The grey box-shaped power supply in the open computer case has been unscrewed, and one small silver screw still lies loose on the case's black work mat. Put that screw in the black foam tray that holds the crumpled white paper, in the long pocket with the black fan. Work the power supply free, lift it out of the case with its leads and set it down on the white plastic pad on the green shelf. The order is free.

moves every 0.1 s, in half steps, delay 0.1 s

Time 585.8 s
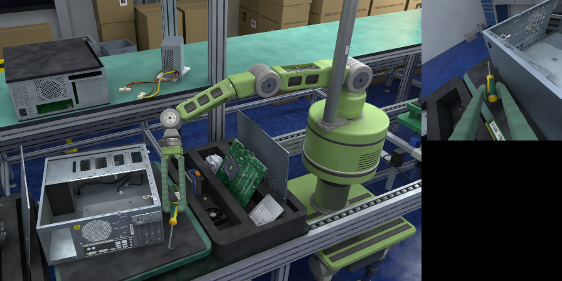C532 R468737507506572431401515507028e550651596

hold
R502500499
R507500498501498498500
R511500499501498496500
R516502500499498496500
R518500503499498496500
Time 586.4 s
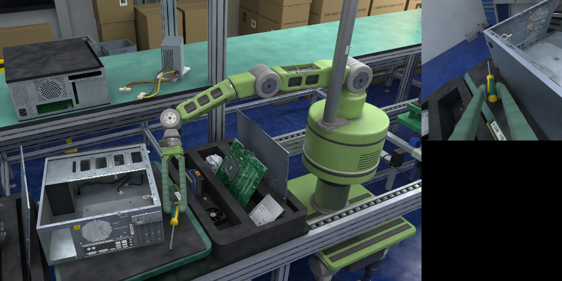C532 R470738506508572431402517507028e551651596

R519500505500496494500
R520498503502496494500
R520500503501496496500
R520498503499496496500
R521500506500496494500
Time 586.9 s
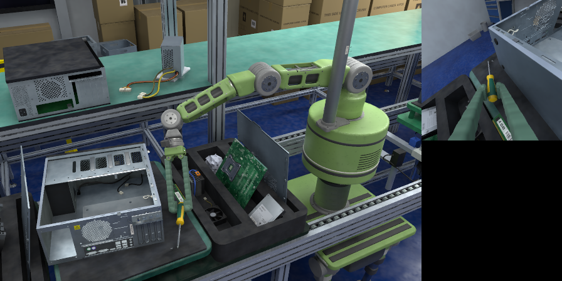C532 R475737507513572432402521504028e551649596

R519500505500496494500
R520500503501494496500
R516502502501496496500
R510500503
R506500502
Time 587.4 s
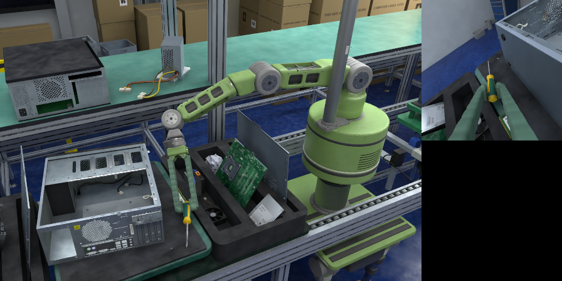C532 R480738508518571433403525500028e551648596

hold
R500498500
hold
hold
hold
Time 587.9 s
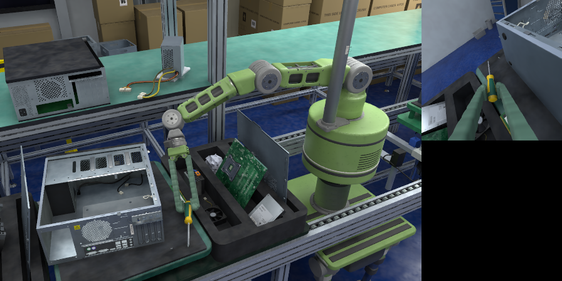C532 R481738508518571433403525500028e551647596

R494500498499504498500
R489498495497508495500
R480498490498514493500
R474500489496518493500
R470502488495516497500
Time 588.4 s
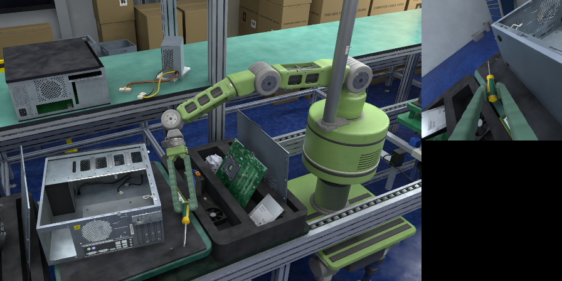C532 R477737507516570430405529507028e550651596

R468504489496514499500
R475504491502510499500
R485504494506508500500
R493502496506504500500
R497500497506500500500
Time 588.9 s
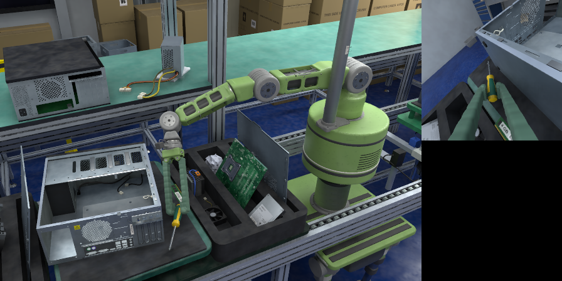C532 R471738505510570430406531517028e550656595

hold
R501500498500500500500
hold
hold
R504500501
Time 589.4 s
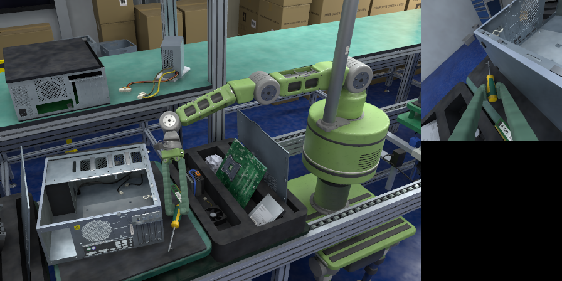C532 R471739504511572431406531518028e550658595

R508498502501500498500
R512498501499498496500
R514500502500498494500
R514500502500498494500
R514496502500498494500
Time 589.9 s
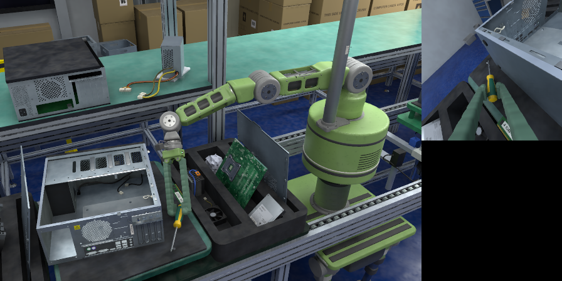C532 R474739505514571431407534517028e550658595

R516498500500498494500
R516500500500498494500
R514500502
R510500503501498496500
hold
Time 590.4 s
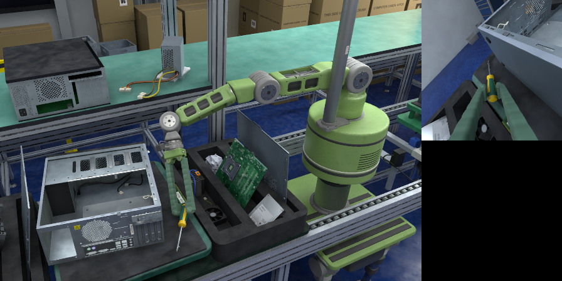C532 R477738505518570431409538515028e550658595

hold
hold
hold
hold
R504500501
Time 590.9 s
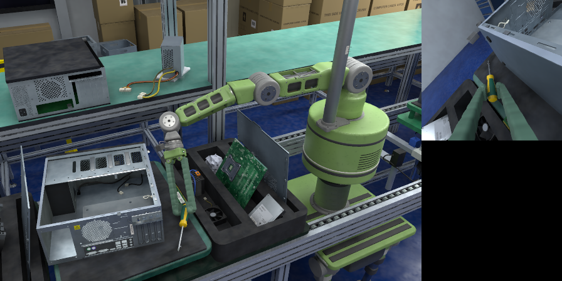C532 R478738505519571432409539515028e550659595

R506500502500498500500
R510500503
R511500505501496498500
R513496506501496498500
R513500506499494496500
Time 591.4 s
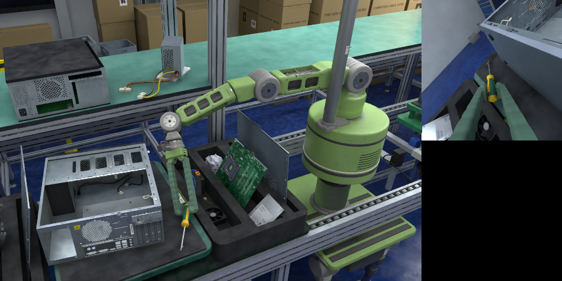C532 R480738506521571432409539513028e550656595

R513498506
R514502504499496498500
R512496503501496498500
R508500502
R503500503
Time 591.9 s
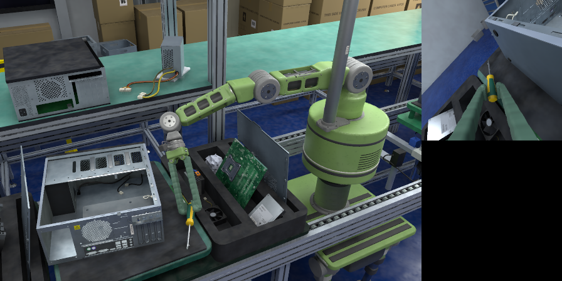C532 R483738507525570433410542510028e550657595

hold
hold
hold
hold
hold
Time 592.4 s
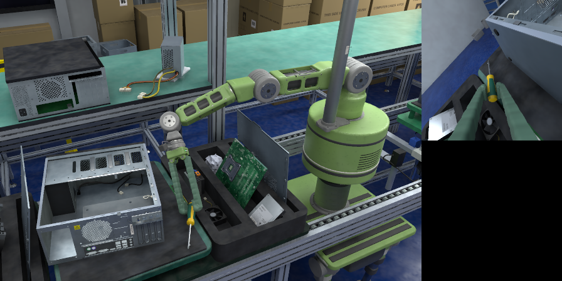C532 R483738507525570433410542510028e550656595

hold
hold
hold
hold
hold
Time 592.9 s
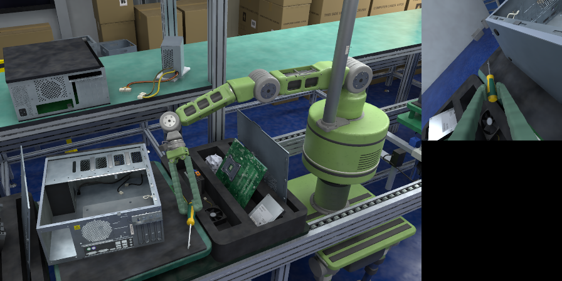C532 R483738507525570433410542510028e550656595

hold
hold
R502498501498500499500
R504496501496502499500
R506494500493506494500
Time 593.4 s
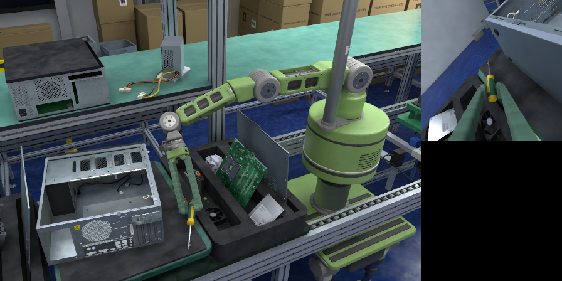C532 R484738507525569432410542509028e550654596

R513492499495510488500
R521492497497516481500
R528490497500522475500
R528488495500524475500
R529488493498522475500
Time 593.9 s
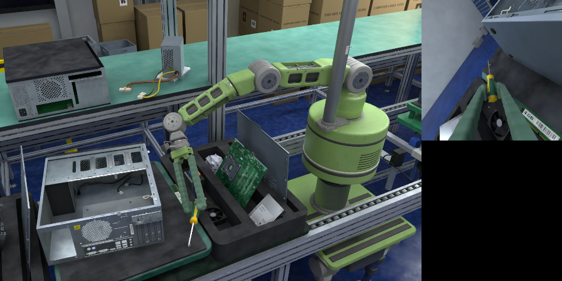C532 R489736506525563426420556521028e551642597

R524490494497516479500
R516494496500512485500
R507498498500506492500
R502498499
hold
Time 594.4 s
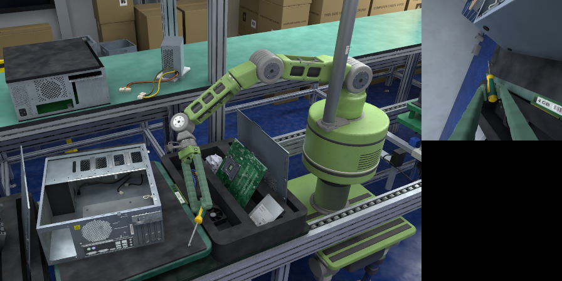C532 R493734505524559423431566529028e552638597

hold
hold
hold
R507500498497506495500
R514500495497512489500
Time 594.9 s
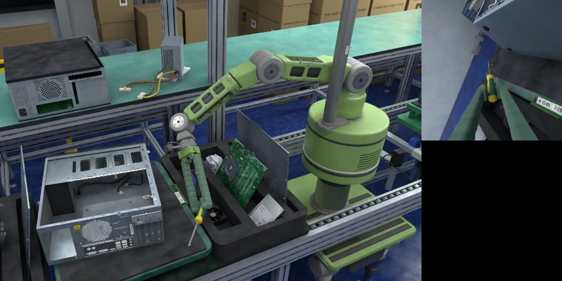C532 R494734505524558422433568530028e552637598

R520498493495518480500
R527498491494522476500
R530500487493524473500
R529498485491524473500
R529500485489524472500
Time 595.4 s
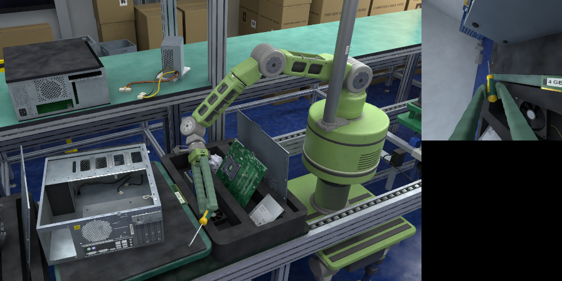C532 R501734502518548414456582537028e554631598

R526500486490522475500
R522502487493518480500
R515506490496514484500
R508508494499510489500
R503508497500506494500
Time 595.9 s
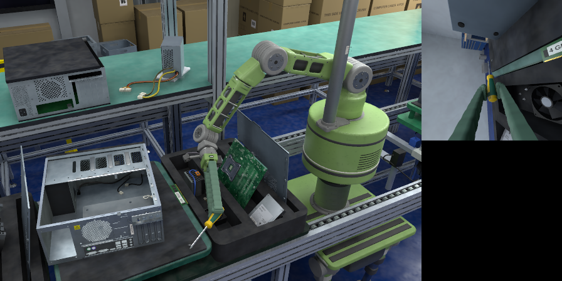C532 R506735499511541409478590537028e555628597

R498506501502504501500
R495502505
R494498509503504503500
R493500513505506505500
R493498513507508506500
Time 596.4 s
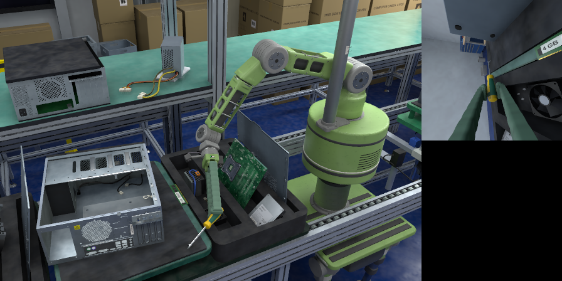C532 R504736501507543410478589540028e556626597

R493498513507508506500
R493498513505506505500
R492500514505506505500
R492500514507508506500
R493498513507508506500
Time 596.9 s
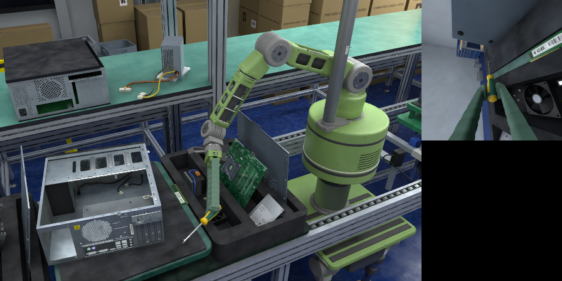C532 R502736504498548412476585547028e558619598

R493500513507506506500
R492500514505506503500
R492500516505506503500
R492498514507506506500
R492498514507506506500
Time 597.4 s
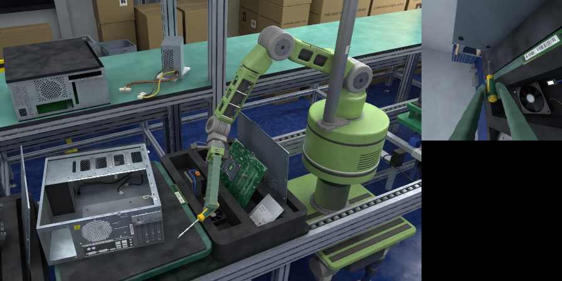C532 R500735508490552415475581553028e561614599

R492500514505506505500
R493500513503506505500
R494500507503504503500
R497500503
hold
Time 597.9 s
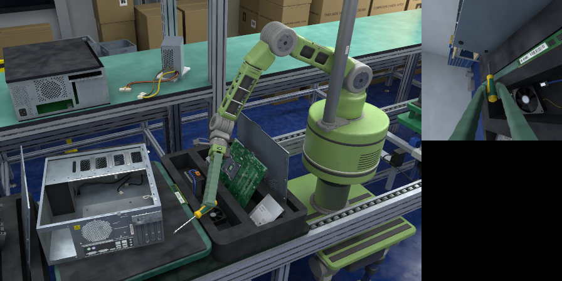C532 R498736511485555418475578557028e562611599

hold
hold
R499500502502502501500
R498500506
R497498512503504503500
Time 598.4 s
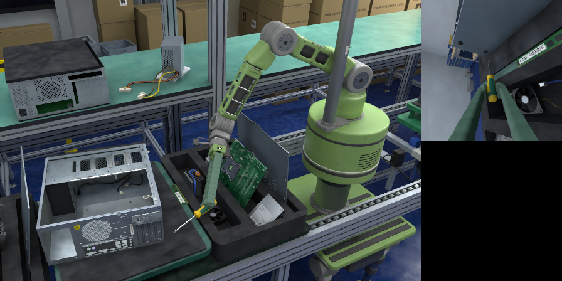C532 R498736511484555418475578557028e562610599

R495498517507506504500
R495496519507506504500
R493498519507506504500
R491500518507506504500
R493498519508506502500
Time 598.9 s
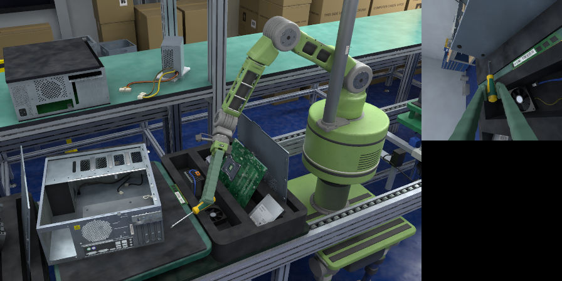C532 R496735516477559423475573563028e565606600

R495496519508508502500
R495498519508508502500
R495498519506506502500
R494500521506506502500
R494498521506506502500
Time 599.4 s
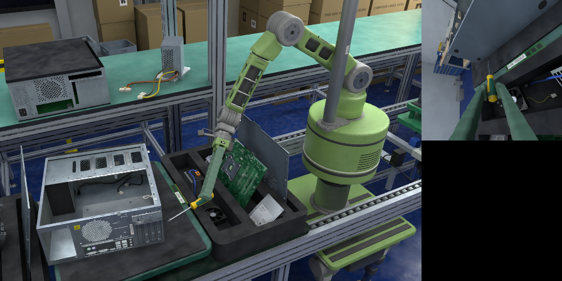C532 R494735522471563428479569569028e567602600

R494498521506506502500
R494498521504506501500
R495498519504506501500
R496498514
R498498508502502501500
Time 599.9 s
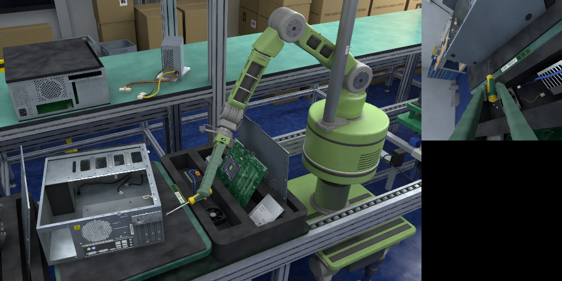C532 R493734527467566432481566573028e569599602

hold
R499500502
hold
hold
hold
R499500502
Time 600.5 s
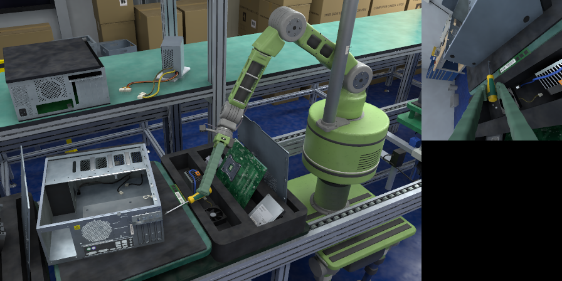C532 R493734527467566433482566573028e569599602

R499500504501502502500
R498500508503502503500
R497498510506502502500
R494498513506502502500
R494500513
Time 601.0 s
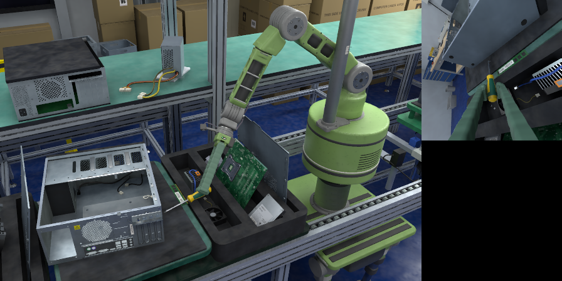C532 R492734530465568435482563576028e570597602

R494500513503502503500
R494500513505502503500
R495500511506502502500
R495500511506504502500
R494498513
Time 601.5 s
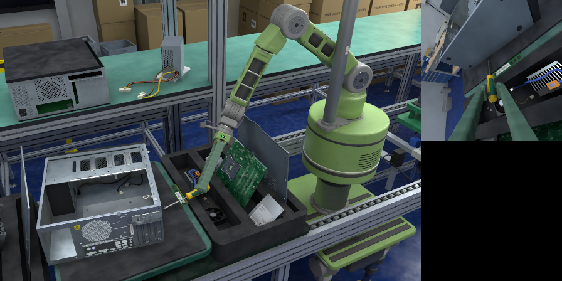C532 R490735533462570439482559579028e571596602

R497498512505502503500
R496500514506502502500
R497500512504504501500
R497500512504504501500
R497500512504504501500
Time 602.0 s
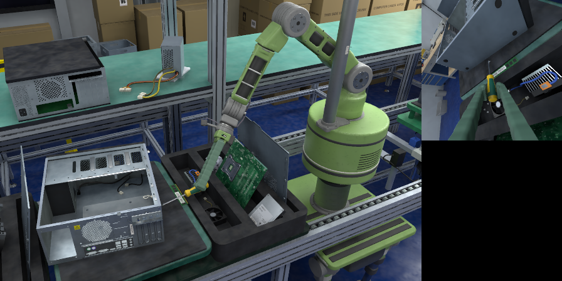C532 R489734536459571443483556581028e572594603

R495500511504504501500
R495500511505504503500
R497498512
R497498512504502501500
R497500510504502501500
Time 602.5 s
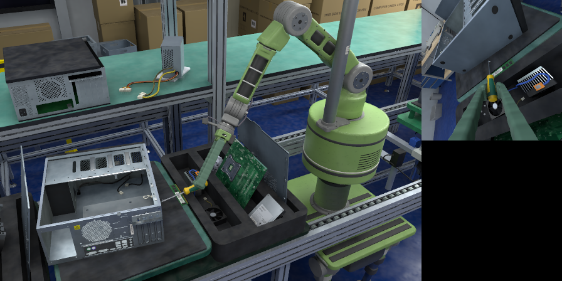C532 R488734539456573447485552584028e573593603

R498500506502502501500
hold
hold
hold
hold
R499500502500502500500
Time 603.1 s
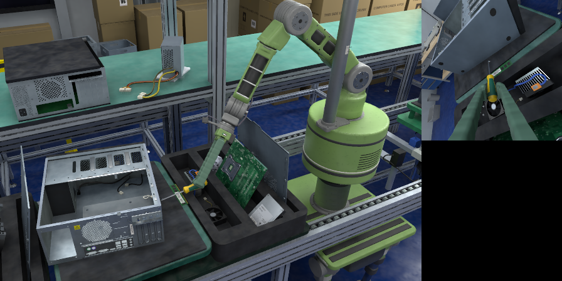C532 R488734540456573448486552584028e574593603

R497500503
R497498505498504499500
R496498507499506498500
R497498510499506498500
R496498509498506499500
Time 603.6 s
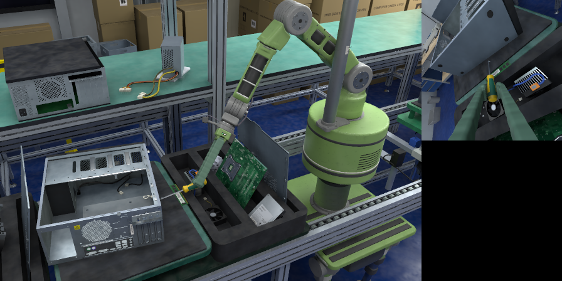C532 R487734541455573449489552584028e574593603

R496498509498506499500
R497500510500506500500
R497500510502506501500
R497500510504504501500
R499498510504504499500
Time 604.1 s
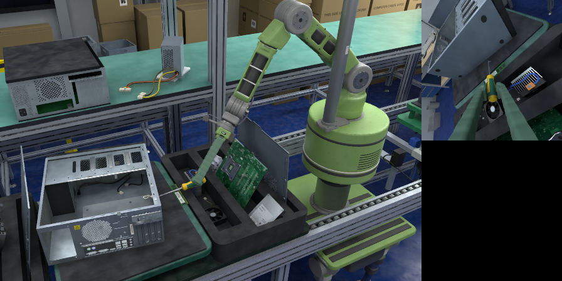C532 R486734544452573451494552585028e574592603

R499498510502504499500
R497500510502504501500
R497500510502504501500
R497498510502506501500
R497498510504506501500
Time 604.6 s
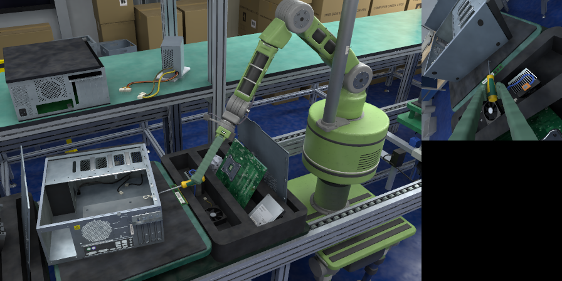C532 R486734547450574455497550586028e575591603

R498500508
R498500506
hold
hold
hold
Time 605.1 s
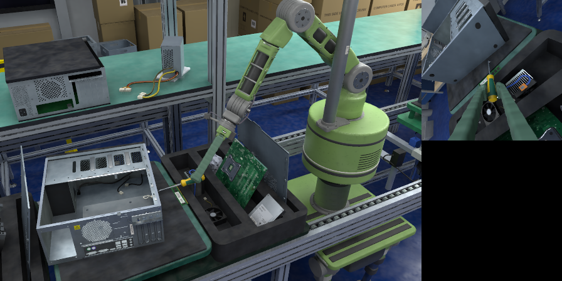C532 R485734548449575457499549587028e576591603

R500498500500502500500
R499498502
R500500506498504499500
R499500510498506499500
R499498510498508499500
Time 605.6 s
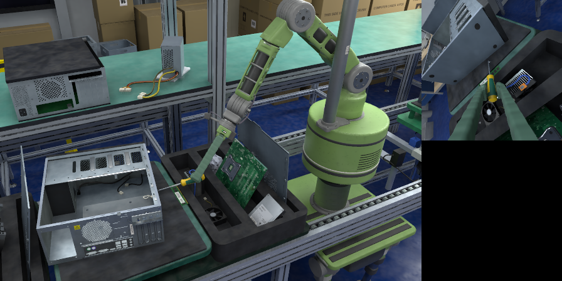C532 R485734549448575458501550587028e576590603

R499498510499508498500
R499498510499508498500
R499498510498506499500
R499498510498506499500
R499500510500506500500
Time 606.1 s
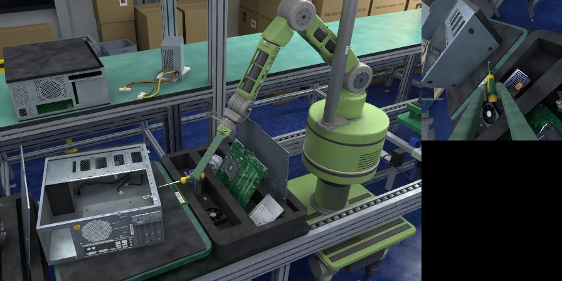C532 R485733552447575460507551586028e576589604

R499500510501506498500
R499498510501506498500
R499498510498506499500
R499500510498506499500
R498498508500506500500
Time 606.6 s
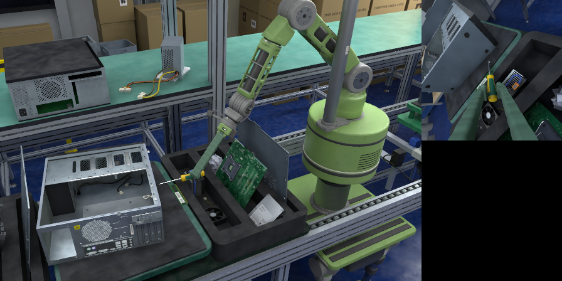C532 R485733555445575462513552585028e577589604

R498498506
hold
hold
hold
R502496501500498500500
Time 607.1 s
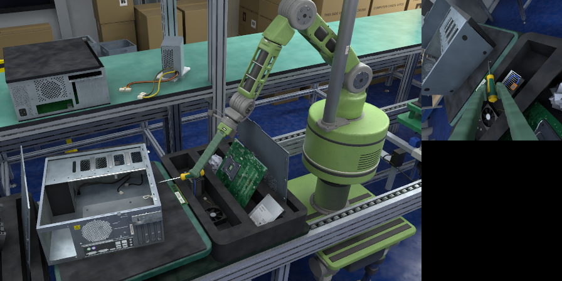C532 R485733556444575464515551584028e577589604

R502490501500496500500
R504478507498494501500
R506466516498490501500
R506450531499488504500
R507436545498486506500
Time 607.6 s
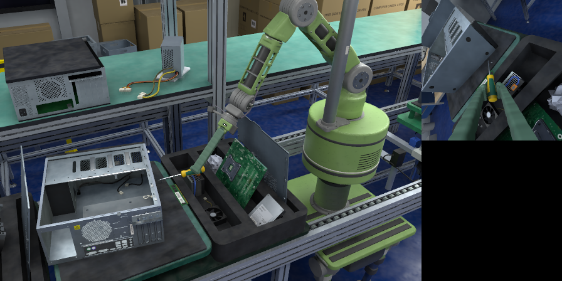C532 R486727558446574460509552585028e580584610

R511428559500484508500
R514424570503482511500
R519426575503480511500
R525430579505480512500
R530436580505482512500
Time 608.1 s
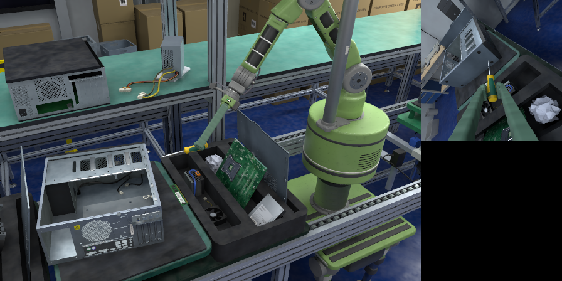C532 R489708576446569452490551585028e593572625

R535438580505484514500
R539442581505484514500
R542446584505484514500
R546450583505486514500
R551452582505488514500
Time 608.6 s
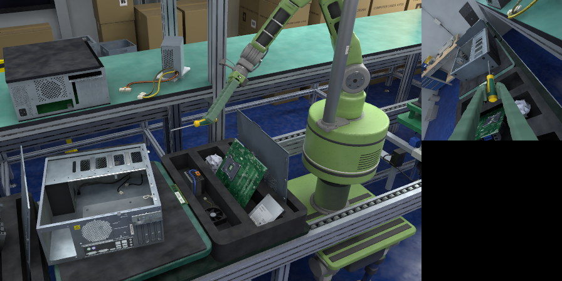C532 R500692599445564446471545584028e608564637

R555454581505488514500
R555458581505488514500
R557462583507490514500
R559464582507490514500
R563466581505492512500
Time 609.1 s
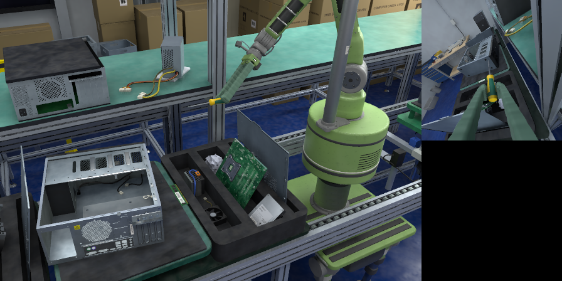C532 R515680621442559443456536582028e624559643

R563468581505492512500
R564470579505492512500
R566474580506494510500
R568476580506496508500
R568476580506496508500
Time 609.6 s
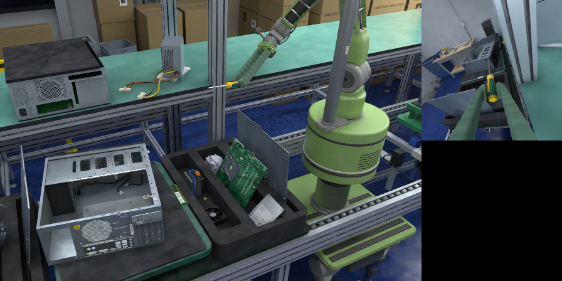C532 R533672643439555442448528581028e634557645

R568478580507496506500
R567482582507498506500
R567484582507498504500
R569484583508498502500
R567484584506500502500
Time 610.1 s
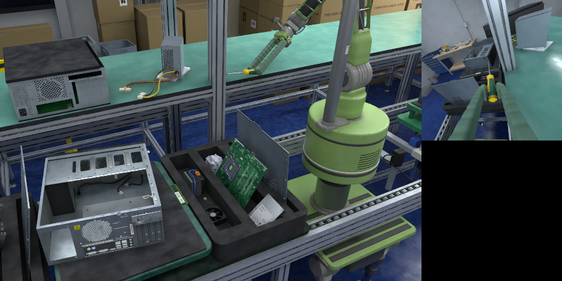C532 R553667665437555444445520581028e640557648

R566486586506502502500
R566488586506502500500
R566490586508500500500
R566492588508502500500
R563494589509502498500
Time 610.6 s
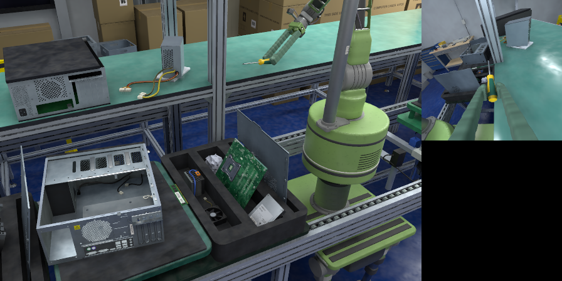C532 R572663688436557449446514583028e643559656

R563496589509504498500
R560500593511504499500
R560506595510504501500
R556512593511504499500
R553522589513506499500
